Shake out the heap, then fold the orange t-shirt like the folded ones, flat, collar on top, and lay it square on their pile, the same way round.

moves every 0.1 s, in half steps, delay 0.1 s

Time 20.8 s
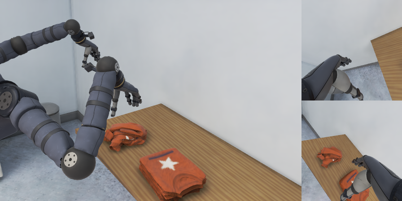C525 R481615484500600500551500586096t515488623i521606624m504606625r487607622l472604602e458619405 L428606592500600500449500414096t515512623i521394624m504394625r487393622l472396602e340586582

hold
R490502510 L494502506500504500500
R476504526 L488506514500508500500
R462508543 L480510523500512500500
R450510557 L473514533500518500500
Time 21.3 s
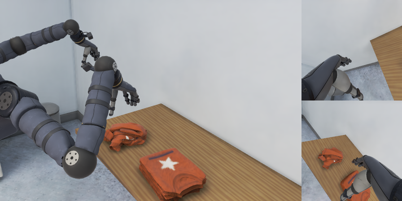C525 R476616489500600500551500586096t515488623i521606624m504606625r487607622l472604602e459617406 L425607595500600500444500417096t515512623i521394624m504394625r487393622l472396602e336588585

R443512565 L471516536500520500500
R442512564 L471516536500520500500
R443512562 L472516535500520500500
R444512563 L472514535500520500500
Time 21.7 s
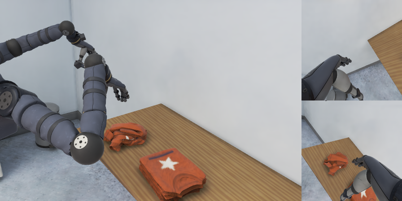C525 R464618503500600500551500586096t515488623i521606624m504606625r487607622l472604602e465607412 L419611603500600500432500426096t515512623i521394624m504394625r487393622l472396602e327592589

R443512565 L472516535498520499500
R442512564 L471516536498520499500
R442510564 L469516535500520500500
R443512565e520432571 L470514534500520500500
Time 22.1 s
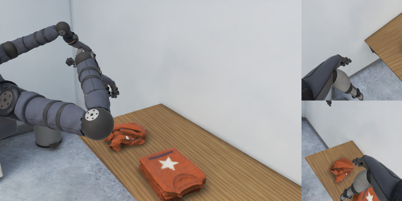C525 R452621517500600499551500586096t515488623i521606624m504606625r487607622l472604602e470591423 L413614610500600500422500438096t515512623i521394624m504394625r487393622l472396602e319597592

R444512563 L472516535500520500500
R444512563 L472516537500520500500
R443510565 L471516536500520500500e471510507
R442512564e497444597 L470516534500520500500e469508506
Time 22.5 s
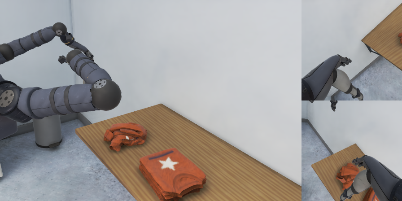C525 R440623531500600500551500586096t515488623i521606624m504606625r487607622l472604602e472576442 L407618618500600500413500450096t515512623i521394624m504394625r487393622l472396602e313600594

R443512562e491454598 L470516534500520500500
R444512563e477446595 L472516535500520500500
R453508556e471446580 L476512530500518500500
R462506543 L480510523500514500500
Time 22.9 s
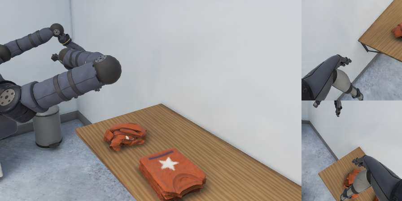C525 R428626544500600499551501586096t515488623i521606624m504606625r487607622l472604602e468565462 L401621625500600500407500464096t515512623i521394624m504394625r487393622l472396602e308602595

R477504524 L488504514501508498500
R492502507
L501500498
hold
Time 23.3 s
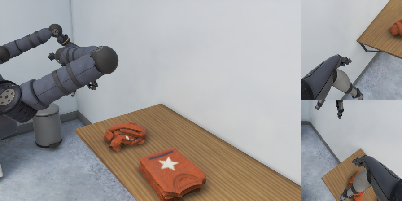C525 R425627547500600500551500586096t515488623i521606624m504606625r487607622l472604602e466562467 L400621627500600500406501467096t515512623i521394624m504394625r487393622l472396602e307603595

hold
R499500502 B500500498
B500500493
B500500486
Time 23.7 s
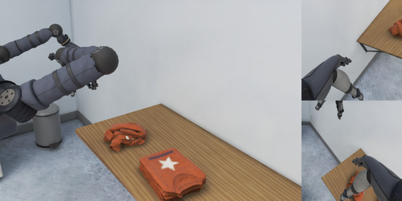C525 R425627547500600500552500586096t515488623i521606624m504606625r487607622l472604602e466562466 L401622626501600500405501468096t515512623i521394624m504394625r487393622l472396602e308603595

B500500478
R502500497 L504500497 B500500471
B500500464
B500500458
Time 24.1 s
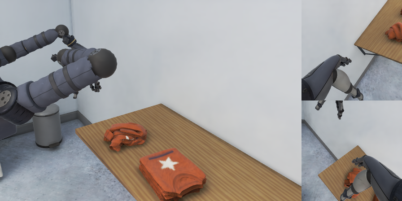C525 R432627539500600500559500581096t515488623i521606624m504606625r487607622l472604602e466563456 L414622621501600500403501476096t515512623i521394624m504394625r487393622l472396602e319603597

B500500452
R501500498 L501498498 B500500446
B500500441
B500500436
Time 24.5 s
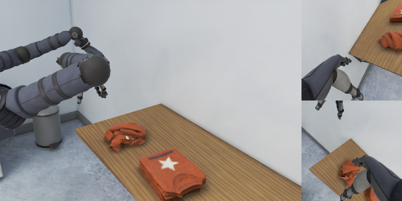C525 R442627523500600500571500571096t515488623i521606624m504606625r487607622l472604602e462563435 L437622606500600500400500491096t515512623i521394624m504394625r487393622l472396602e339603598

L501500498 B500500431
B500500427
R501498498 B500500424
B500500421
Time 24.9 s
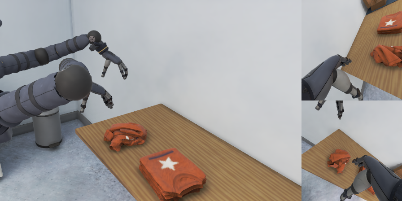C525 R451627500500600500584500554096t515488623i521606624m504606625r487607622l472604602e452563409 L464622582500600500401500513096t515512623i521394624m504394625r487393622l472396602e367603595

L501498498 B500500419
R498500499 B500500417
L498498499500502500500 B500500416
L498500499 B500500415
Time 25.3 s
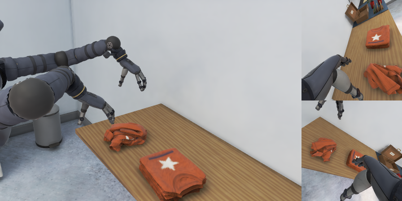C525 R455627470500600500595500531096t515488623i521606624m504606625r487607622l472604602e434563382 L488622547500600500407500537096t515512623i521394624m504394625r487393622l472396602e398603583

L498500499500500500500 B500500415
B500500416
B500500417
B500500419
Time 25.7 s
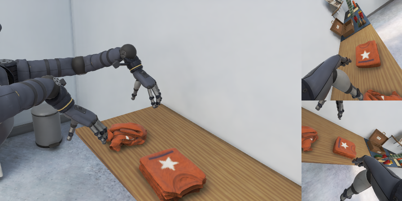C525 R452627441500600500600500506096t515488623i521606624m504606625r487607622l472604602e409563361 L503622506500600500420500560096t515512623i521394624m504394625r487393622l472396602e424603565

B500500422
B500500425
B500500429
B500500433
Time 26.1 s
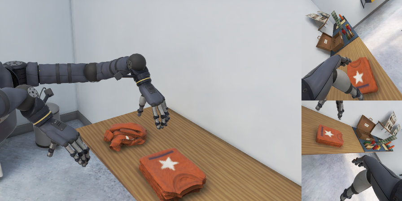C525 R443627416500600500599500484096t515488623i521606624m504606625r487607622l472604602e383563348 L507622468500600500435500576096t515512623i521394624m504394625r487393622l472396602e444603542

L501500503 B500500438
B500500443
B500500449
R501500503 B500500455
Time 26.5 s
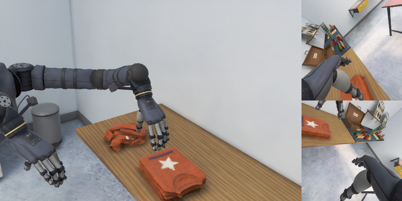C525 R432627398500600500594500467096t515488623i521606624m504606625r487607622l472604602e361563342 L505622438500600500450500586096t515512623i521394624m504394625r487393622l472396602e455603523

B500500461
L501498503 B500500467
B500500474
L501500503 B500500481
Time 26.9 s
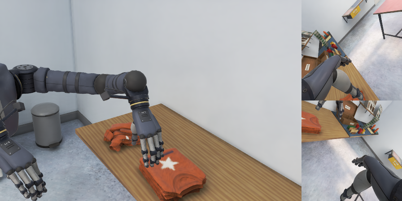C525 R424627389500600500590500457096t515488623i521606624m504606625r487607622l472604602e348563340 L501621422500600500459500591096t515512623i521394624m504394625r487393622l472396602e460603510

B500500488
R501500503 L500500504 B501500495
B508500500
R502500501 B522500501
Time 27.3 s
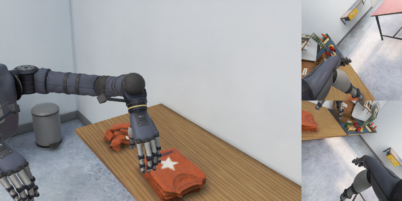C525 R423626387500600500589500455096t515488623i521606624m504606625r487607622l472604602e346563339 L500621418500600500461500592096t515512623i521394624m504394625r487393622l472396602e462603508

B537500501
B548500501
B555500501
B556500501
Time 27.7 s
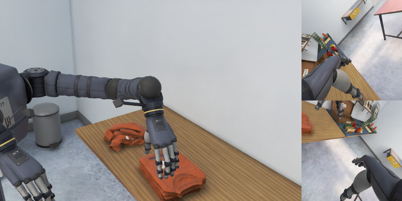C525 R441627378500600500590500455096t515488623i521606624m504606625r487607622l472604602e364563331 L518622410500600500460500592096t515512623i521394624m504394625r487393622l472396602e479603499

B552500500
B543500500
B530500500
B514500501
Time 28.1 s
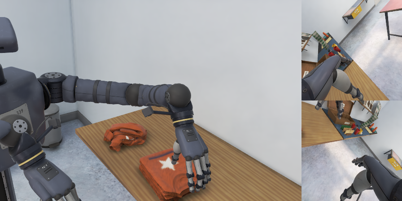C525 R459627370499600500590501456096t515488623i521606624m504606625r487607622l472604602e381563323 L536622401500600500460500592096t515512623i521394624m504394625r487393622l472396602e496603491

B503500504
B499500510
B499500520
R504500500 L504502500500498500500 B500500529
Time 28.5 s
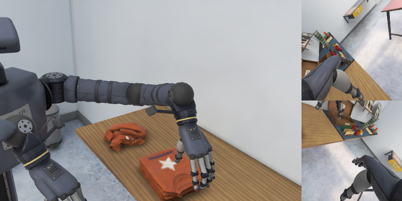C525 R460626372500600500591500458096t515488623i521606624m504606625r487607622l472604602e385563323 L536621406500600500458500591096t515512623i521394624m504394625r487393622l472396602e495603494

L508504502 B500500538
R503500504 B500500545
B500500553
L496498503 B500500560
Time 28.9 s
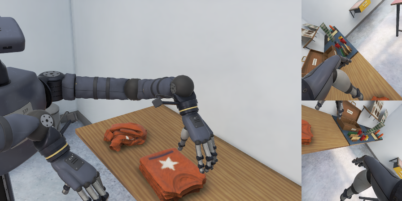C525 R470627385500600500596500471096t515488623i521606624m504606625r487607622l472604602e402562325 L541621428500600500445500584096t515512623i521394624m504394625r487393622l472396602e488603510

R502500501 B500500566
L501502503 B500500570
B500500575
B500500578
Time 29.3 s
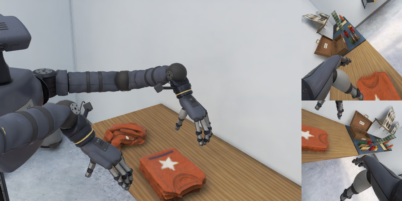C525 R482627407500600500600500491096t515488623i521606624m504606625r487607622l472604602e428562334 L543622464500600500429500571096t515512623i521394624m504394625r487393622l472396602e473603533

B500500581
B500500582
B500500583
B500500582
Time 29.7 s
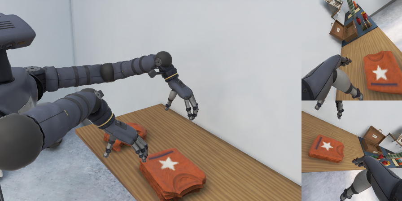C525 R490627435500600500599500516096t515488623i521606624m504606625r487607622l472604602e455562351 L534622505500600500414500551096t515512623i521394624m504394625r487393622l472396602e450603555

B500500581
B500500578
B500500574
B500500570
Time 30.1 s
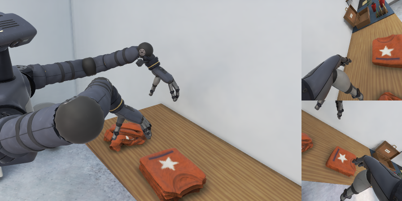C525 R490627462500600500592500538096t515488623i521606624m504606625r487607622l472604602e476562373 L517622541500600500404500530096t515512623i521394624m504394625r487393622l472396602e424603571

B500500565
B500500558
B500500551
L501500498 B500500544
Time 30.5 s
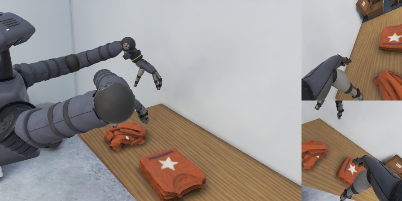C525 R486627483500600500584500554096t515488623i521606624m504606625r487607622l472604602e488562393 L498622566500600500401500512096t515512623i521394624m504394625r487393622l472396602e402603578

B500500536
R501500498 L502500497 B500500527
B500500518
R500500496 L502498497 B500500509
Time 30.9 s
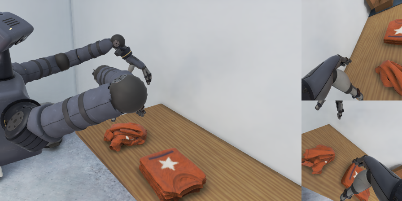C525 R483627493500600500579500561096t515488623i521606624m504606625r487607622l472604602e493562403 L488622576500600500400500503096t515512623i521394624m504394625r487393622l472396602e391603580

hold
hold
hold
hold
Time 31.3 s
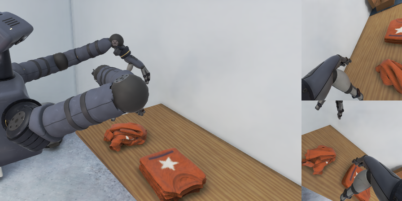C525 R483627493500600500579500562096t515488623i521606624m504606625r487607622l472604602e493562403 L488621576500600500400500503096t515512623i521394624m504394625r487393622l472396602e390603580

hold
R501500498
R505498496500502500500
R512496491500506500500
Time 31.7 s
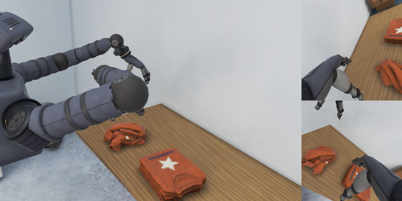C525 R484627493500600500579500561096t515488623i521606624m504606625r487607622l472604602e493562403 L488622576500600500400500503096t515512623i521394624m504394625r487393622l472396602e390603579

R520492484503510499500
R529490477503512499500e491496472
R535488469503516499500e485492464
R539486462503520499500e485496457
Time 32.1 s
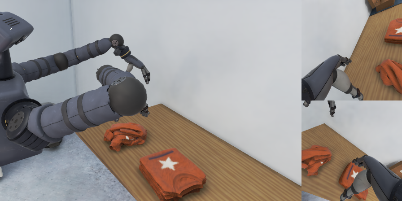C525 R489625488500600502584499554096t515488623i521606624m504606625r487607622l472604602e491562397 L488622576500600500400500503096t515512623i521394624m504394625r487393622l472396602e390603579

R543484455505524498500e484504450
R547482448507526499500e483506445
R548484442508528502500e479510438
R548486438509530505500e478516437
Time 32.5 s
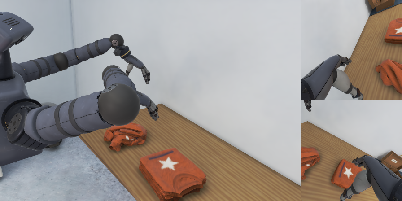C525 R499621477500600507593497536096t515488623i521606624m504606625r487607622l472604602e487564385 L488621576500600500400500503096t515512623i521394624m504394625r487393622l472396602e390603579

R546488434510532506500e475524434
R541492431514532508500e473532430
R536498431515532511500e473540433
R530504434517530514500e474550435
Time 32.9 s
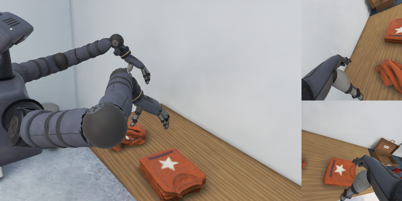C525 R508619463497598518599501513096t515488623i521606624m504606625r487607622l472604602e481571370 L488621576500600500400500503096t515512623i521394624m504394625r487393622l472396602e390603579

R522506439521528516500e475562442
R515508449522526519500e479572447
R507508463523522520500e484578459
R501508478525518521500e490584469
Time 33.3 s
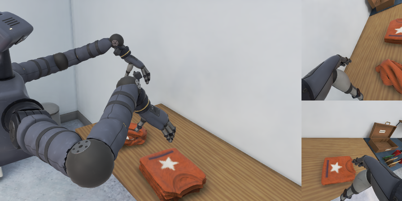C525 R511621452488593535599514495096t515488623i521606624m504606625r487607622l472604602e477587358 L488621576500600500400500503096t515512623i521394624m504394625r487393622l472396602e390603579

R494510490527514522500e495590481
R490518501526508524500e502596497
R489530517521504521500e510596510
R488548525511500517500e515588522
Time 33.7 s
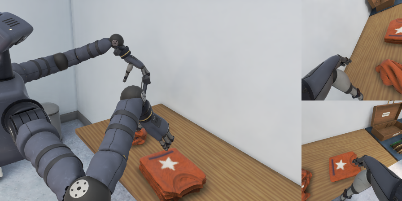C525 R509625453477582553595531492096t515488623i521606624m504606625r487607622l472604602e477608356 L488621576500600500400500503096t515512623i521394624m504394625r487393622l472396602e390603579

R484560537503498515500e522580535
R479564546498494512500e527572547
R473558553496490507500e529562555
R466552561494488503500e532554561
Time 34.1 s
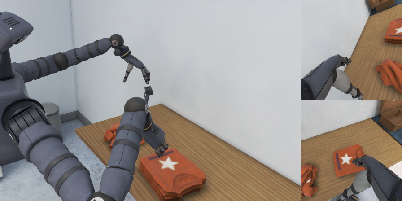C525 R505637463468579552592540497096t515488623i521606624m504606625r487607622l472604602e482623366 L488622576500600500400500503096t515512623i521394624m504394625r487393622l472396602e390603579

R460544567493486501500e535544570
R456536574492484498500e536536575
R452530574491480495500e536524584
R448524572490480492500e534518583
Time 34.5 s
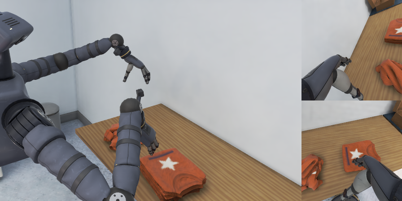C525 R495646478463582543592539506096t515488623i521606624m504606625r487607622l472604602e490631382 L488621576500600500400500503096t515512623i521394624m504394625r487393622l472396602e390603579

R448518569491478488500e532506586
R447512567488478484500e532496586
R448508560489478483500e528488586
R449506554489480478500e525480583
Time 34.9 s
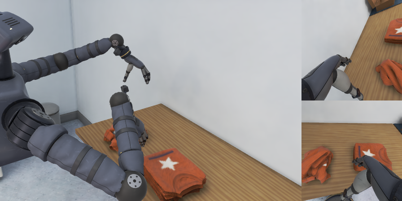C525 R484649492466589530594530518096t515488623i521606624m504606625r487607622l472604602e497631401 L488621576500600500400500503096t515512623i521394624m504394625r487393622l472396602e390603579

R453504547490480476500e521474578
R459500541491480475500e515472575
R462500536491482475500e513466571
R466500532491484475500e510462568
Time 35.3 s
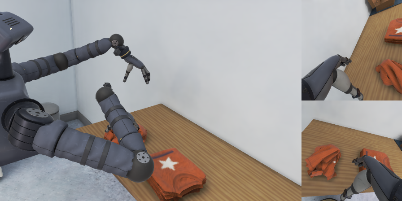C525 R475650501480596519594514530096t515488623i521606624m504606625r487607622l472604602e501625418 L488622576500600500400500503096t515512623i521394624m504394625r487393622l472396602e390603579

R472498526491484475500e508460559
R477498521493486476500e502466554
R481496517495488476500e502462547
R483496514495490476500e502464542
